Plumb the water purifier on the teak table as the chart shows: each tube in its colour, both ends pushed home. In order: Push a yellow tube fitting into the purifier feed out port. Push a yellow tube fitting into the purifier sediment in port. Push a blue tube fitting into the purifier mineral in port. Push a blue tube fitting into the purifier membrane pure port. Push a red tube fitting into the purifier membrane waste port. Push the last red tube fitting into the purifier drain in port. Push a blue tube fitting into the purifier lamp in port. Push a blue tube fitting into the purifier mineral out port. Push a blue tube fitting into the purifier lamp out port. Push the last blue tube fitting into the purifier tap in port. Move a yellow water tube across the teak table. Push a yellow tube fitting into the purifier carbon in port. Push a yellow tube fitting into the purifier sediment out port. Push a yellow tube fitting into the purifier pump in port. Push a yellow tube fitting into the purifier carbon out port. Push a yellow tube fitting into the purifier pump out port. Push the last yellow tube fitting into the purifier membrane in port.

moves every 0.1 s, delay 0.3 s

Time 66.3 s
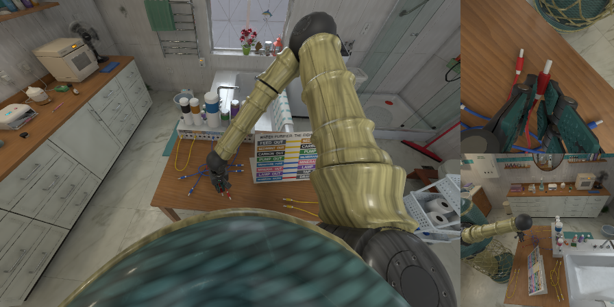C552 R485683341500600499403500476012e557535376 E482552

R499436501500535500500e529459476
R499436502500535499500e527459474
R498436502500535499500e525460472
R498436501500535500500e523461469
R499436502500535500500e522462467
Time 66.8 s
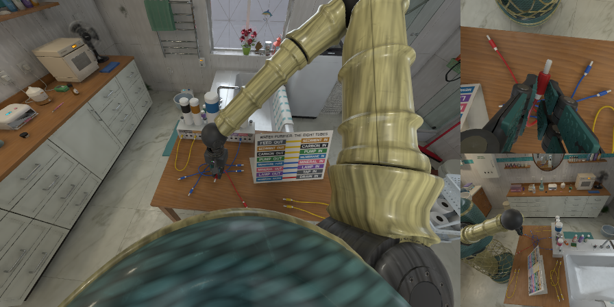C552 R484648342499600500408499540012e574512364 E482552

R499436502500534499500e520464467
R498436502499535499500e518466465
R497436502499535499500e515467464
R496437503500536499500e510468464
R488445507500536499500e496469470
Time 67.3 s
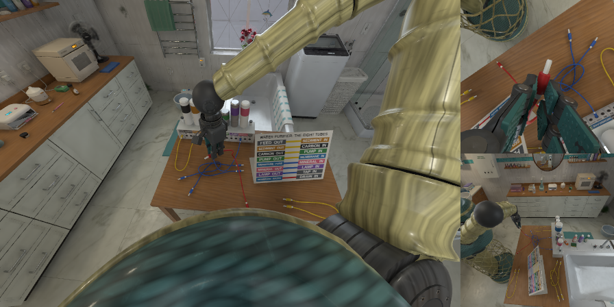C552 R484613343500600501452500588012e586492346 E482552

R477456513500536499500e479471477
R463472520500537499500e459475487
R455486524500534500500
R469495517500520500500
R490499506501507500500
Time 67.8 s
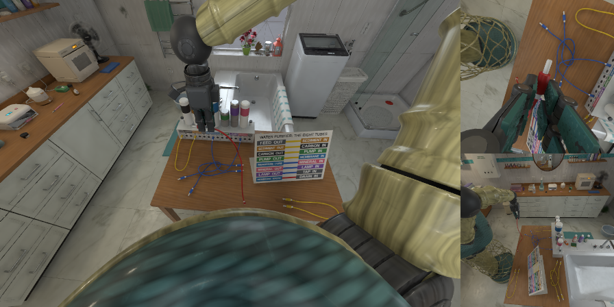C552 R474587348502600500518500598012e579476332 E482552

R502499500501501501500
hold
hold
R497501500
hold
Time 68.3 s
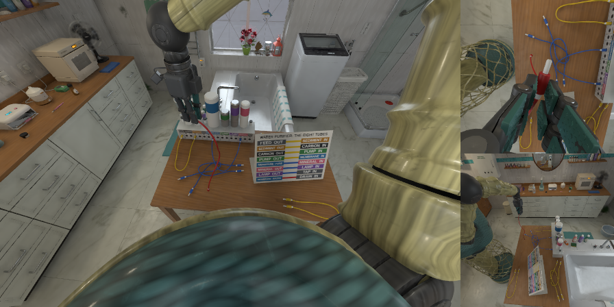C552 R466585353501600500536500593012e570473331 E482552

hold
R503499499
R503500500
R501500500
hold
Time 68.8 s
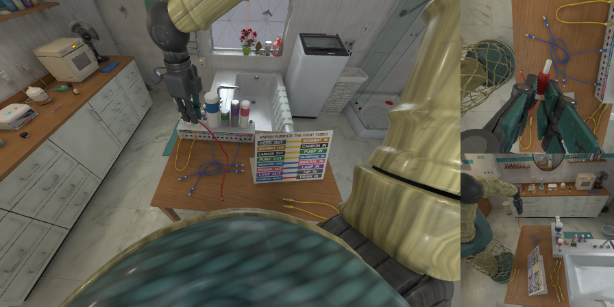C552 R467586352501600500535500594012e571473331 E482552

hold
hold
hold
hold
R475500513500515500500
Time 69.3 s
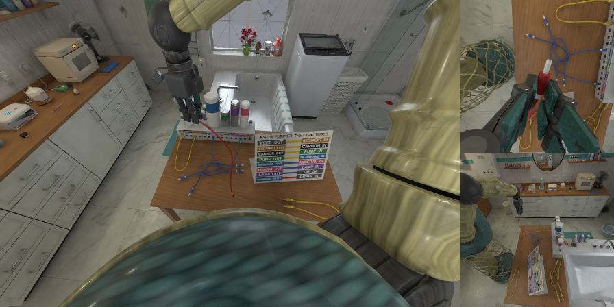C552 R467586352502600500535500594012e571473331 E482552

R451500525500530499500
R440502531500534499500e432497504
R443506532500534500500e438503505
R461519535500532501500e446509508
R480533537501528501500e457515512
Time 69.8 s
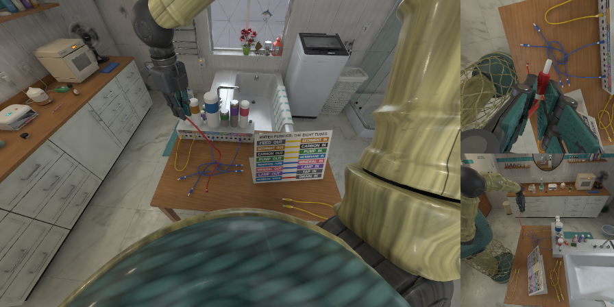C552 R451586361503600498565500576012e551472331 E482552

R498545535501520501500e475519517
R511552530501513501500e488520520
R518555527501509501500e493521522
R521554526501508500500e494523523
R522554527501509500500
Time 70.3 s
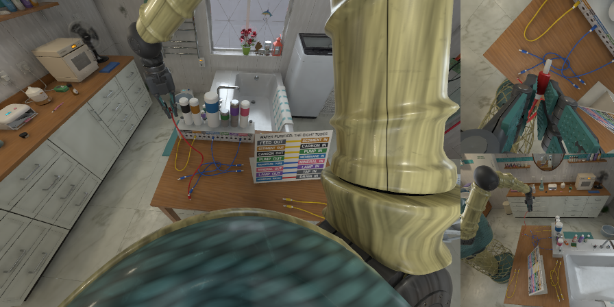C552 R441605379502600497592500540012e531480339 E482552

R522554528501509500500
R521555527500509500500
R521555526500508500500e496532525
R522554527501508500500e498534525
R522555527501509500500
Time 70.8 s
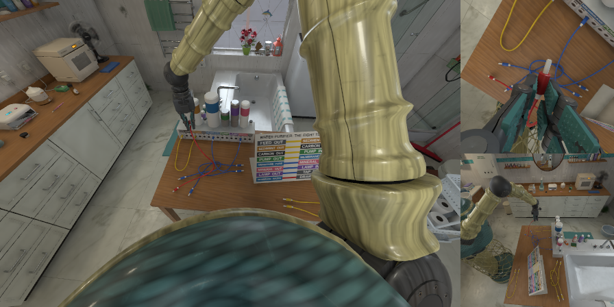C552 R452635394501600496597500524012e527495352 E482552

R521555527501509500500
R521555527501508500500
R521555526501508500500e502542522
R521554526500508501500e505545522
R522554527500508501500e502545519
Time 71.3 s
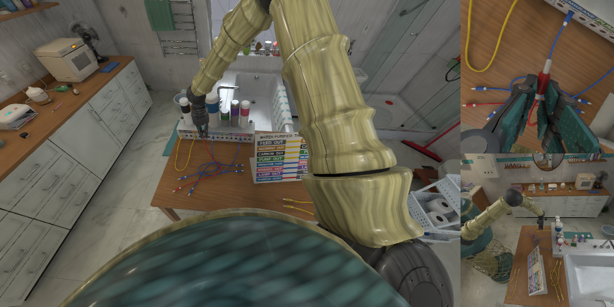C552 R463665409501600496600499508012e524515365 E482552

R519553526501508500500e501546517
R514549523501506500500
R510544521501503500500
R506534516
R503524511501501500500
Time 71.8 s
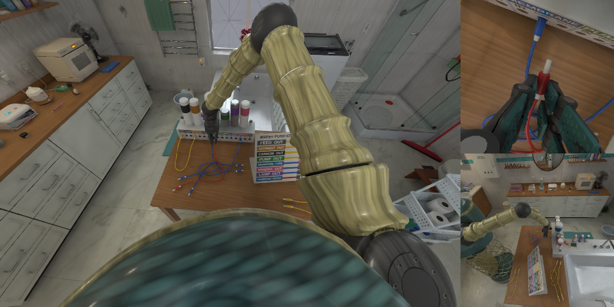C552 R472693423500600495600500494012e526540375 E482552

R502512506
hold
hold
hold
hold
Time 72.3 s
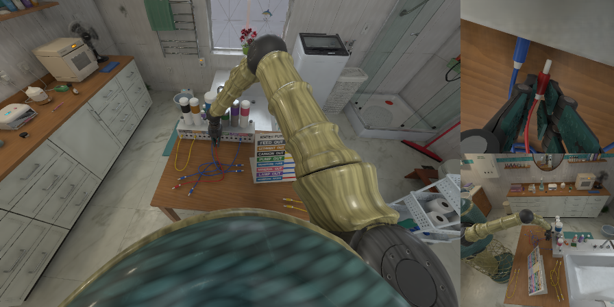C552 R474704429500600496600500493012e525551378 E482552

hold
hold
R498500500
hold
R498500500
hold
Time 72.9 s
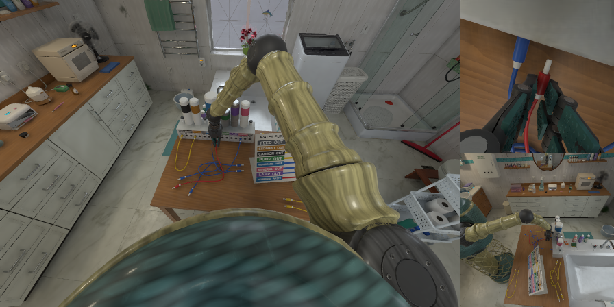C552 R474704429500600496600500493012e525551378 E482552

hold
hold
R501500504
R502500508
R501500511
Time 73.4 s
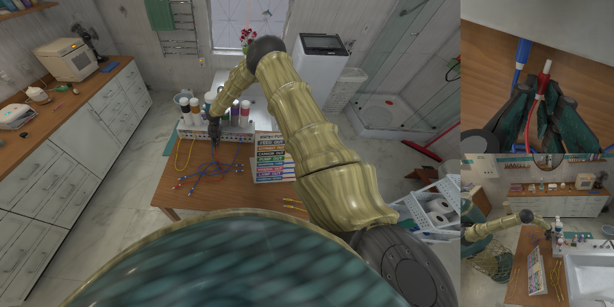C552 R473704429500600496600500493012e524551378 E482552

R501499512
R501499515
R501499517
R501500514
hold
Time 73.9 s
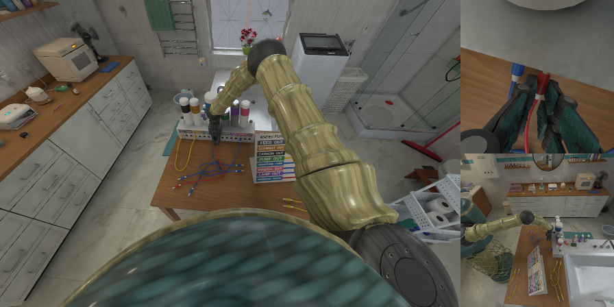C552 R474704434500600496600500492012e526555379 E482552

hold
R500500502
R500499500502500500510
R500499499
hold
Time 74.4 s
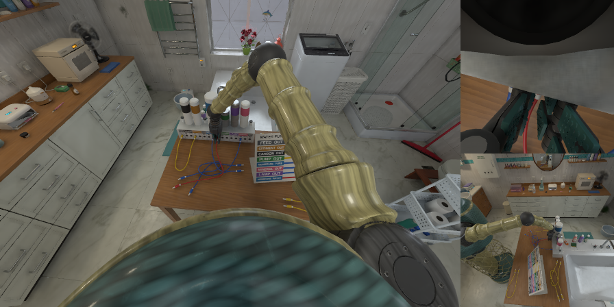C552 R474704437500600495600500493012e526557379 E482552

R499500499500500500500
R498498499
R499490498e504491499
R499479497500499500500e506482498
R496471490500495500500e505474496
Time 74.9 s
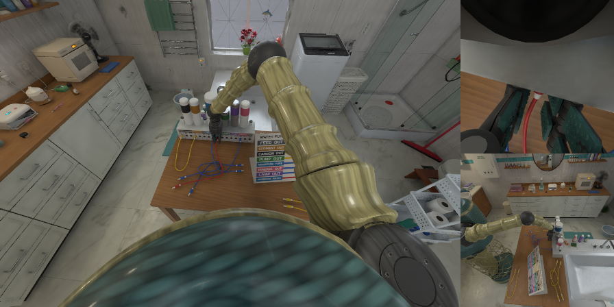C552 R474704437500600496600500492023e526555379 E482552

R491469483500490500503
R483479471501481500500
R476492462501471500504
R472500456500467500500
R472501457500466500500e487492495
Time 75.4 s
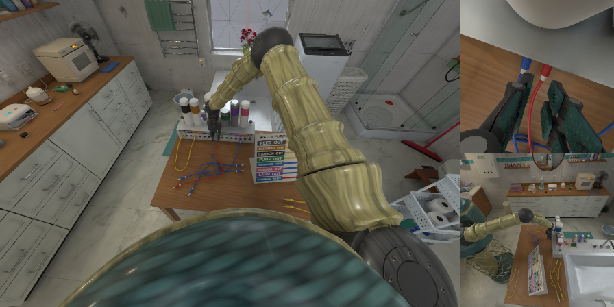C552 R471692431500600497600500504025e526542376 E482552

R471501456501466500500e486494495
R472501456501466500504e484494494
R472501456500466501500
R471501456500466501500
R472502456500466501500
